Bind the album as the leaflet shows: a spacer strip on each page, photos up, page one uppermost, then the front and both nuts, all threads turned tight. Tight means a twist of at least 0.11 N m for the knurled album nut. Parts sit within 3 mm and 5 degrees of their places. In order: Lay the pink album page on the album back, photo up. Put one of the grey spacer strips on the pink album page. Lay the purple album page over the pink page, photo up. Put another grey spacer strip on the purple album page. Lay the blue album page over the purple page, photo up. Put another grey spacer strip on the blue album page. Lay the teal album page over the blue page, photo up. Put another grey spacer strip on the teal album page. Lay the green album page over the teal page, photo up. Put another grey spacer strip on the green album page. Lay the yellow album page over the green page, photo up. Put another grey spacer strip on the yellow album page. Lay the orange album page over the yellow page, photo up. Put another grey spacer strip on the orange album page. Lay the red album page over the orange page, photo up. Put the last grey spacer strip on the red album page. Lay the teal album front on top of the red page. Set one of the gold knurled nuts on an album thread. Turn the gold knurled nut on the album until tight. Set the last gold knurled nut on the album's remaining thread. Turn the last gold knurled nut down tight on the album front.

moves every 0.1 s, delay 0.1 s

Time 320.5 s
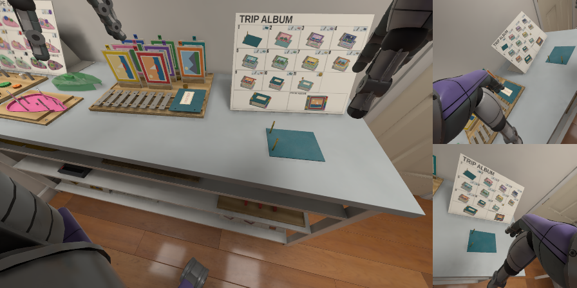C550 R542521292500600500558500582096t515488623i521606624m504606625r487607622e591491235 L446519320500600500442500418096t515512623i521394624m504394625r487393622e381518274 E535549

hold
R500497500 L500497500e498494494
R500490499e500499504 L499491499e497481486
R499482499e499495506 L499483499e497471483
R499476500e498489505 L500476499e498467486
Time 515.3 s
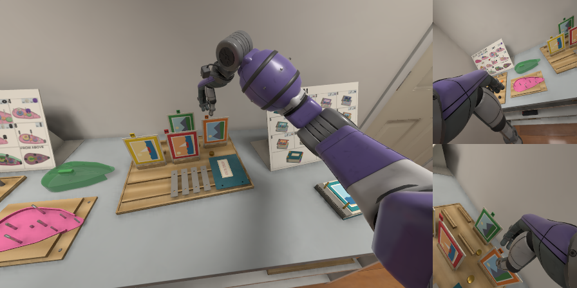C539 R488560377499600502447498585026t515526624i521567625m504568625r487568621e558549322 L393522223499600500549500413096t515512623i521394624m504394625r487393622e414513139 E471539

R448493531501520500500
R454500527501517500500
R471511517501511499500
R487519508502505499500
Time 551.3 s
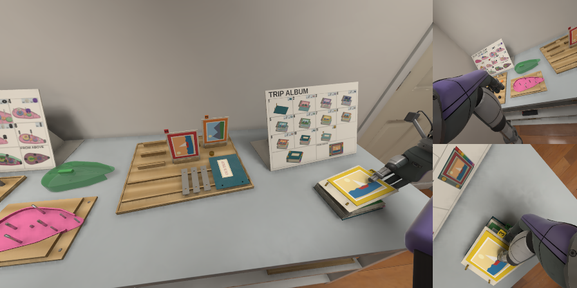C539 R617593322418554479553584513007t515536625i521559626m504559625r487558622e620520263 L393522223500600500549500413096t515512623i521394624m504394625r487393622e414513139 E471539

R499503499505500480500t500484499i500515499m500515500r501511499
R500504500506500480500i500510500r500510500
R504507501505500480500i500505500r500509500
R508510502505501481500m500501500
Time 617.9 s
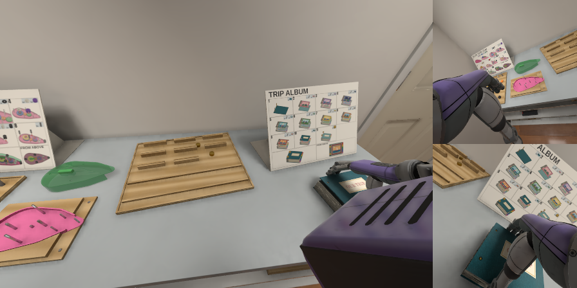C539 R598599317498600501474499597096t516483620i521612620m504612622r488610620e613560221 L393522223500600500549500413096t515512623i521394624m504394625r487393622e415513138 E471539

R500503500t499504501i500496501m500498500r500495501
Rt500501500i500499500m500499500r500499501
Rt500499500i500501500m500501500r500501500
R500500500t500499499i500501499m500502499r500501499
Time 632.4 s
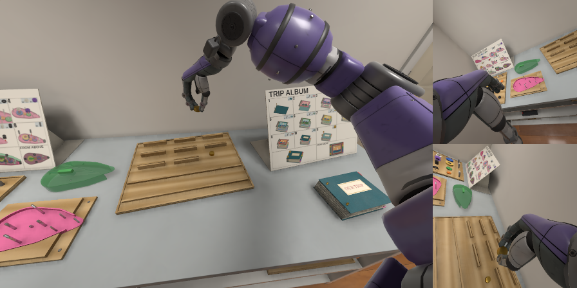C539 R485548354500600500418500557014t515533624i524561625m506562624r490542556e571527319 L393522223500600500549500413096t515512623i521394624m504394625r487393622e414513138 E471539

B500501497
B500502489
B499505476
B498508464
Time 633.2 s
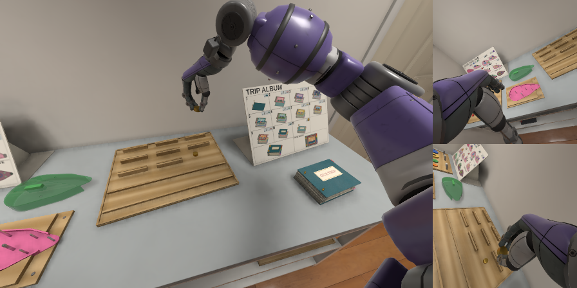C539 R485548354500600500418500557014t515533624i524561625m506562624r490542556e571527320 L393522223500600500549500413096t515512623i521394624m504394625r487393622e414513139 E471539

B498517424
B498517425
B498516425
B498516427
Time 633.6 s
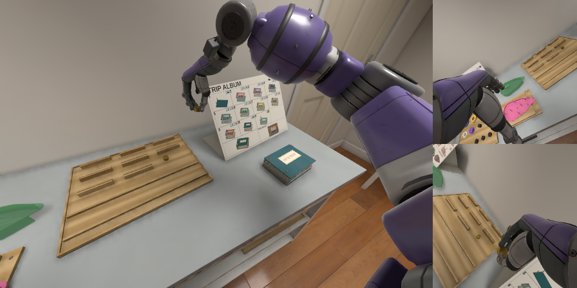C539 R485548354500600500418500557014t515533624i524561625m506562624r490542556e571527320 L393522223500600500549500413096t515512623i521394624m504394625r487393622e414513139 E471539

B499515432
B499513439
B498511446
B498509458
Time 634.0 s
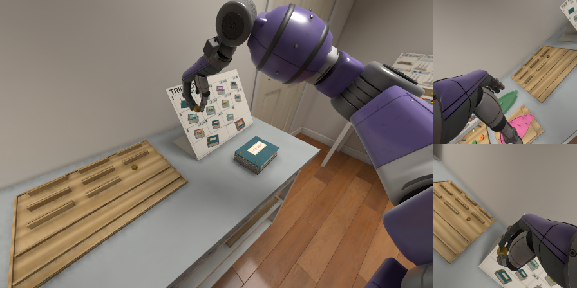C539 R485548354500600500418500557014t515533624i524561625m506562624r490542556e571527320 L393522223500600500549500413096t515512623i521394624m504394625r487393622e414513139 E471539

B499507469
B500504481
hold
hold
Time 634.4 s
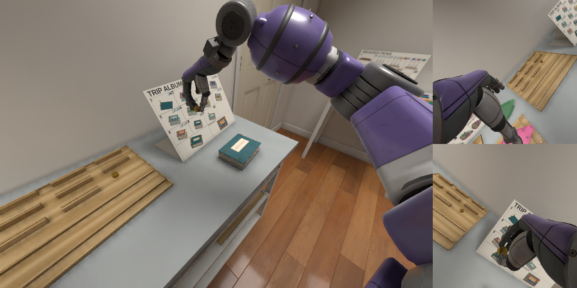C539 R485548354500600500418500557014t515533624i524561625m506562624r490542556e571527320 L393522223500600500549500413096t515512623i521394624m504394625r487393622e415513139 E471539

R501500500
hold
hold
hold
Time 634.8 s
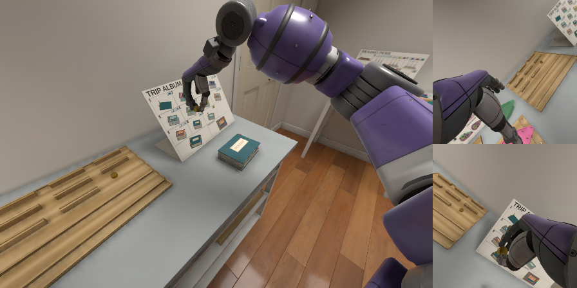C539 R485548354500600500418500557014t515533624i524561625m506562624r490542556e571527320 L393522223500600500549500413096t515512623i521394624m504394625r487393622e414513139 E471539

hold
E503500
E521499
E551497
E585494
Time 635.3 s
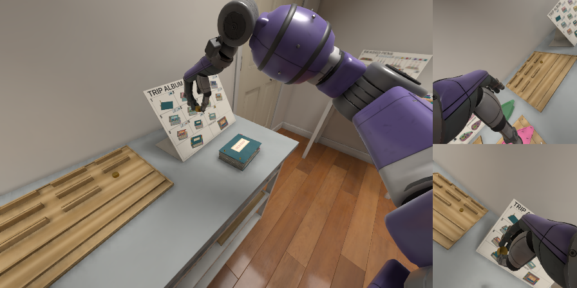C539 R487548355500600500419500559014t515533624i524561625m506562624r490542556e573527318 L393522225500600500547500412096t515512623i521394624m504394625r487393622e413513140 E472539

E608493
E614493
E601494
E571496
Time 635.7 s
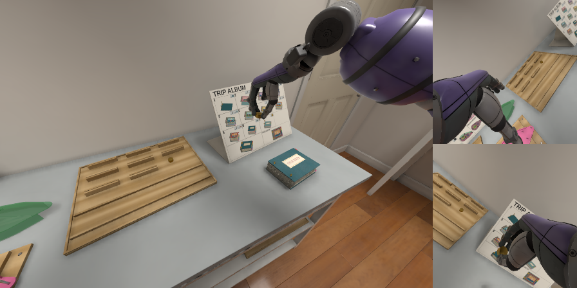C537 R538549349500600500449500586014t515533624i524561625m506562624r490542556e603528281 L400523267500600500508500400096t515512623i521394624m504394625r487393622e385513181 E495537

hold
hold
hold
hold
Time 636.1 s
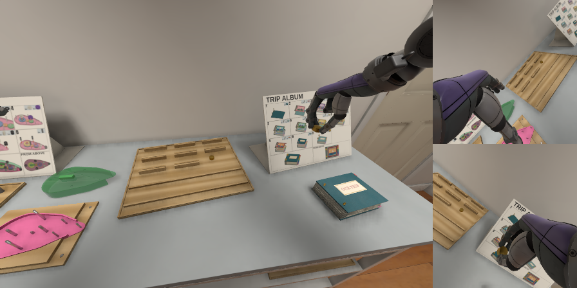C537 R566549336500600500472500596014t515533624i524561625m506562624r490542556e612528254 L413523289500600500484500401096t515512623i521394624m504394625r487393622e377514210 E509536

hold
hold
R500498500500499500500
R501491500500494500500
R502486499500488500500
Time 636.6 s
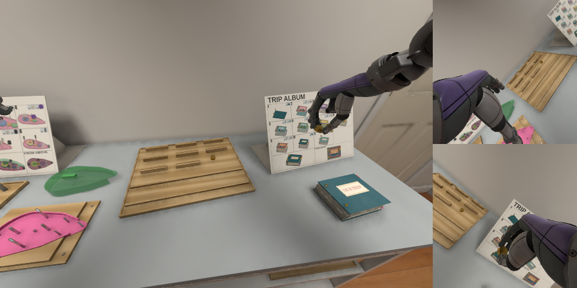C537 R567548335500600500470500595014t515533624i524561625m506562624r490542556e612528254 L413523290500600500484500401096t515512623i521394624m504394625r487393622e377514211 E509536

R508497498500479500500
R515513496500471500500
R521531495500467500500
R524542494500466500500
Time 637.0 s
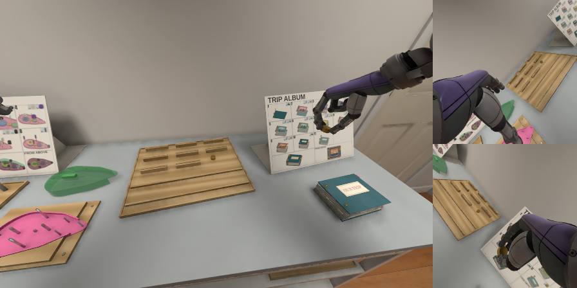C536 R571550334500600500439500580014t515533624i524561625m506562624r490542556e613530254 L413523290500600500484500401096t515512623i521394624m504394625r487393622e377514211 E509536

R526548494500465500500
R525548494500466500500t501515495i499495498m499494498r500501500
R524549493500466500500e493514510
R524549494500466500500
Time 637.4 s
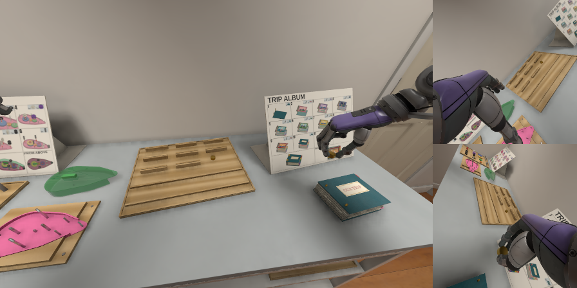C536 R582570331499600500408500539014t515533623i524562624m506562625r490543556e612539254 L413523290500600500484500401096t515512623i521394624m504394625r487393622e377514211 E509536

R519546495501468499500
R512542497501473499500
R506532499500481499500
R502522499500488499500
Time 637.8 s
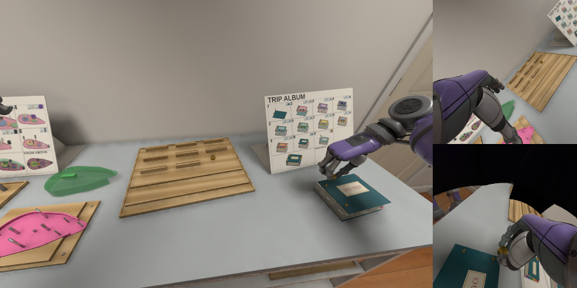C537 R589589329499600500400499497014t515533623i524562624m505563625r490543556e607545261 L413523290500600500484500401096t515512623i521394624m504394625r487393622e377514211 E509536

R501512500500494499500
hold
R500500500
hold
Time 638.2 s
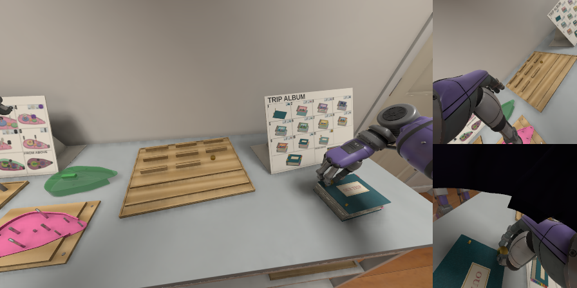C537 R589594329500600500401500489014t515533623i524562624m505563625r490543556e604547264 L413523290500600500484500401096t515512623i521394624m504394625r487393622e377514211 E509536

hold
R500502500
R500505500
R500505500
R500504500
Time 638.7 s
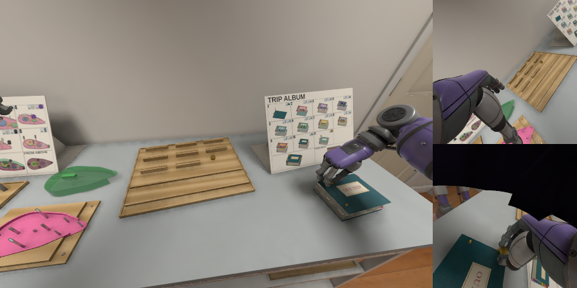C536 R589595329500600500401500489014t515533623i524562624m505563625r490543556e604547264 L413523290500600500484500401096t515512623i521394624m504394625r487393622e377514211 E509536

R500503500
R500503500t500513496i499494499
R500503500
R500503500
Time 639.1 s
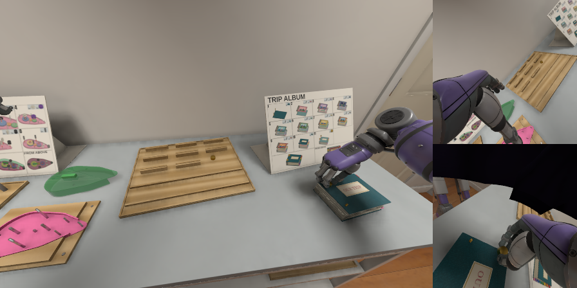C536 R589596329500600500401500489014t515533623i524562625m505563625r490543556e603548264 L413523290500600500484500401096t515512623i521394624m504394625r487393622e377514211 E509536

R500503500
R500503500t501514496i499492498m501492498
hold
hold
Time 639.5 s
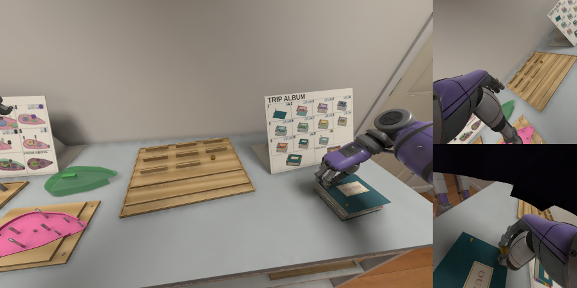C536 R589597329500600500401500489013t515534623i524562625m505562625r490543556e603548264 L413523290500600500484500401096t515512623i521394624m504394625r487393622e377514211 E509536

R500502500
hold
R500502500500503500500
R500502500500516499500t502511496i498495498m499495497
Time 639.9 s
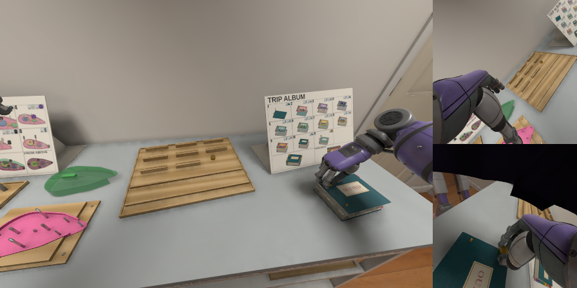C536 R589597329500600500401500489013t514534624i525561625m506562625r490543556e603548264 L413523290500600500484500401096t515512623i521394624m504394625r487393622e377514211 E509536

R499502500500531499500t502510497m499495498e523502469
R500502499500543500500t502509497i498496499m500495498
R500500499501551501500t502511496i499495498m500495498
R500499499501551501500t502513496i499494498m500494498
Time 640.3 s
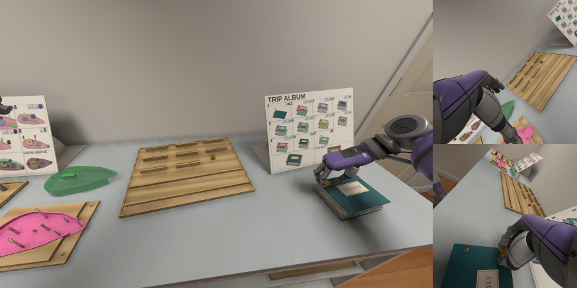C537 R589598329502600500405502531013t514534624i524562625m506562625r490543556e612549252 L413523290500600500484500401096t515512623i521394624m504394625r487393622e377514211 E509536

R499499499501550501500i499493498e517488463
R499499499501547501500t502514495i498492498m500492497
R499499499501543501500
R499499499500543500500i498493498m500493497e502503492
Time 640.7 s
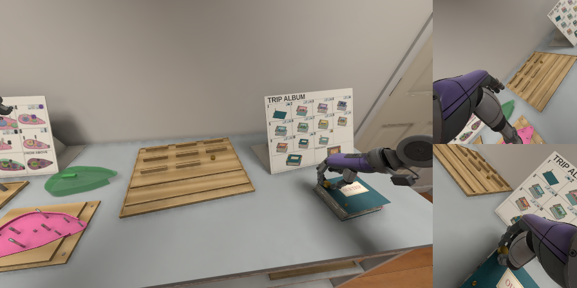C536 R589598329501600499450501587013t514534623i524561625m506562625r490543556e619546238 L413523290500600500484500401096t515512623i521394624m504394625r487393622e377514211 E509536

R499499500500544500500t503513496e498513499
R499499501501547500500
R499499500501545500500t503512496i499494498m500494498
R499499500501540500500t502510497m500495499
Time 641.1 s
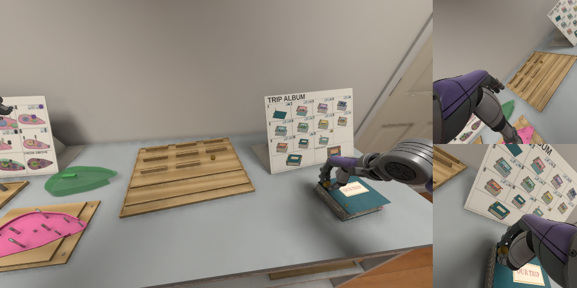C536 R589598329500600499514501599013t515534624i524561625m506562625r490543556e619549237 L413523290500600500484500401096t515512623i521394624m504394625r487393622e377514211 E509536

R500499501500525499500t501504499i499498499m500498499
Rt499500500i500501500m500500499
R500499500500489500500t500499500i500501500m500501500
R500499499500472500500t500499500i500502500m500502500
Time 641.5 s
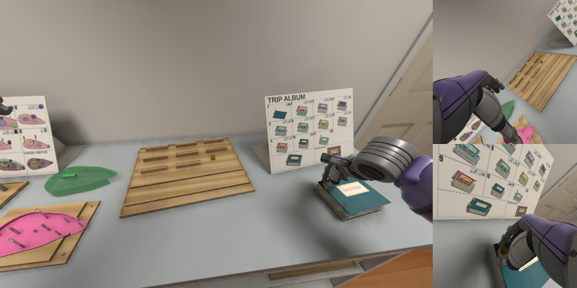C537 R589598329500600500551500586015t515532624i524562625m505562625r490543556e616552242 L413523290500600500484500401096t515512623i521394624m504394625r487393622e377514211 E509536

R500500499499461500500t500498500i500502500m500503500
R500500500499457500500t500498500i500502500m500503500e507488486
R500500500500456500500
R501499500501456501500
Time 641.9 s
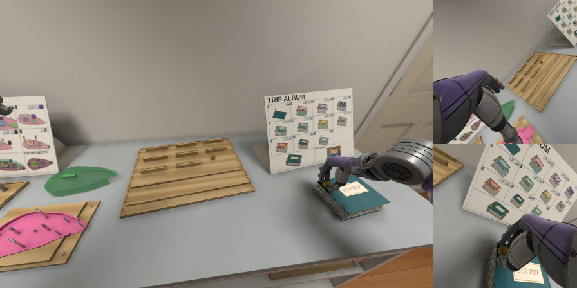C536 R589598329501600499501501600020t515530624i524565625m505565625r490543556e619549236 L413523290500600500484500401096t515512623i521394624m504394625r487393622e377514211 E509536

R502500500500456501500t500499500r500499504
R501500501500455501500t500498500r500498505
R500500501500453501500i499501500m501500500r500498506
R500500501500450500500r500499505
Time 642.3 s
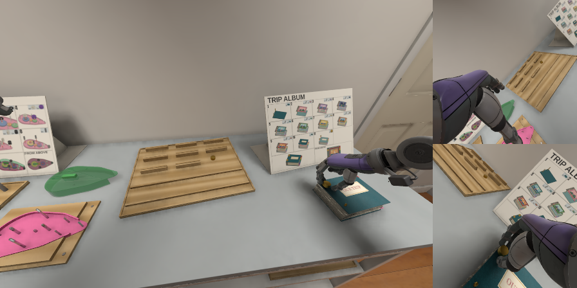C536 R589598329501600499440501580022t515529624i524566625m505566625r490542559e618549239 L413523290500600500484500401096t515512623i521394624m504394625r487393622e377514211 E509536

R500500501500448500500i500499500r500499505e478501544
R499500501500450500500t500504500i500495500m500495500
R499499501500455500500
R499500500499471499500i500496500r500500501
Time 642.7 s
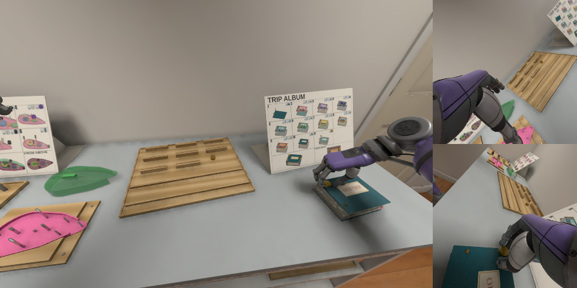C537 R589598329499600501401499516022t515528624i524565625m506565625r490540565e609550256 L413523290500600500484500401096t515512623i521394624m504394625r487393622e377514211 E509536

Rm500499499
R501500499499507499500t501512497i499494498m500495498r500500498
R501500499499524499500t502521493i498490496m500491496r500500497
R501500499500539499500t503521492r500500497
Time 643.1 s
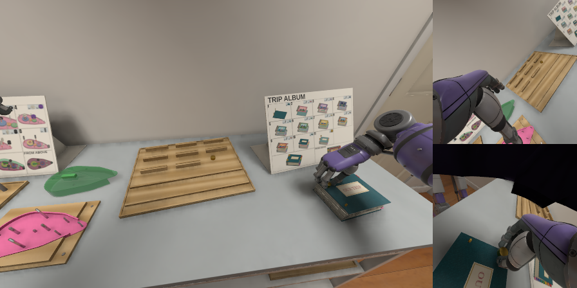C537 R589598329500600500400500496016t514531624i524561625m506562625r490540566e605550262 L413523290500600500484500401096t515512623i521394624m504394625r487393622e377514211 E509536

R501499499500549499500t503520493i498490497m499490496r500500497e529499452
R500499499501553500500t503517494i498491497r500500497
R499499499501551501500r500500497
R499499499501547501500t502515495i499493497m500492497r500500497
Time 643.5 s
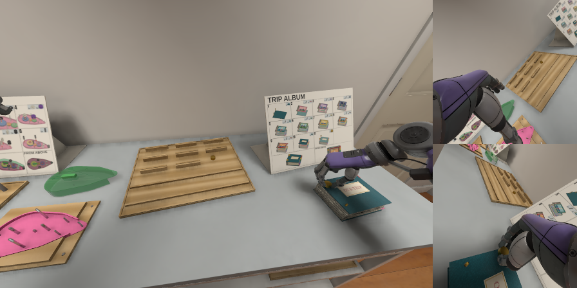C537 R589598329501600499419501559013t514533624i524560625m506561625r490540561e615550245 L413523290500600500484500401096t515512623i521394624m504394625r487393622e377514211 E509536

R499499499501547500500t502513496i499493498m500493498r500501497
R499499499501544500500i499494498m500494498
R499500500500545500500t502512497r500501498e499507498
R499499500500549500500t501511497r500501498
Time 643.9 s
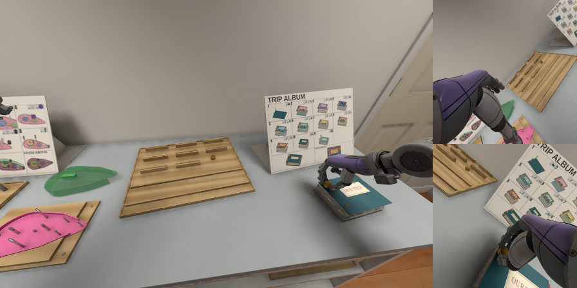C536 R589598329501600499474501597013t515532624i524560625m506561625r490541558e619547235 L413523290500600500484500401096t515512623i521394624m504394625r487393622e377514211 E509536

R499499501501547500500t501510497i499495499m500494498
R499499501501543499500m500495498r500501499
R500499501501530499500t501505499i500498499m500498499
Rt501500500i500500499m500500499r500499501
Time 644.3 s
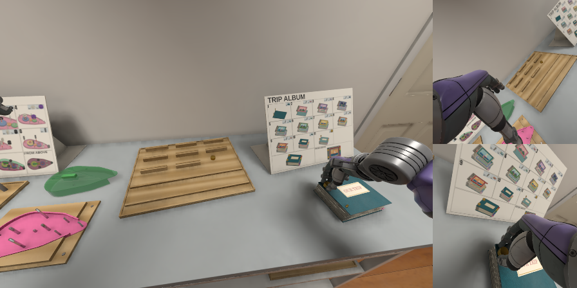C536 R589598329500600499541501591014t514532624i524560625m506561625r490542556e616553240 L413523290500600500484500401096t515512623i521394624m504394625r487393622e377514211 E509536

R500499500500493499500t500499500i500501500m500501500r500499501
R500500500500475500500t500499500i500502500m500502500
R500500500500462500500t500498500i500502500m500502500
R501500499499456500500t500497500i500503500m500503500
